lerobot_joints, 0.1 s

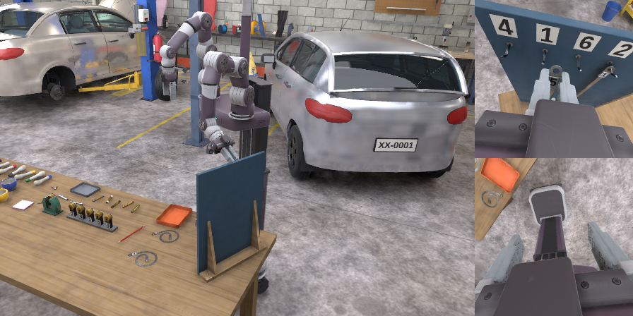R joints -16 6 -6 129 0 51 16, 332 -109 588, 0 0 -100, 0 -100 0, 94. L joints 26 22 41 112 79 -58 -5, 267 495 443, -18 84 -52, 98 21 0, 15. Torso joints 995. Base. Camera 1002 1771 1135, -46 -78 -42, -87 49 3
{"right_j1.pos": -16.2, "right_j2.pos": 6.2, "right_j3.pos": -6.4, "right_j4.pos": 129.2, "right_j5.pos": 0.0, "right_j6.pos": 51.1, "right_j7.pos": 16.2, "right_grip.pos": 100, "left_j1.pos": 25.9, "left_j2.pos": 22.0, "left_j3.pos": 41.2, "left_j4.pos": 112.1, "left_j5.pos": 78.9, "left_j6.pos": -57.6, "left_j7.pos": -5.5, "left_grip.pos": 16, "t1.pos": 995.2, "forward.pos": 0.0, "left.pos": 0.0, "turn_left.pos": 0.0}

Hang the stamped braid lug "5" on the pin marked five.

{"right_j1.pos": -16.2, "right_j2.pos": 6.2, "right_j3.pos": -6.4, "right_j4.pos": 129.1, "right_j5.pos": 0.0, "right_j6.pos": 51.2, "right_j7.pos": 16.2, "right_grip.pos": 100, "left_j1.pos": 23.5, "left_j2.pos": 27.4, "left_j3.pos": 35.9, "left_j4.pos": 105.3, "left_j5.pos": 85.5, "left_j6.pos": -57.0, "left_j7.pos": -13.4, "left_grip.pos": 0, "t1.pos": 995.1, "forward.pos": 0.1, "left.pos": 0.0, "turn_left.pos": 0.0}
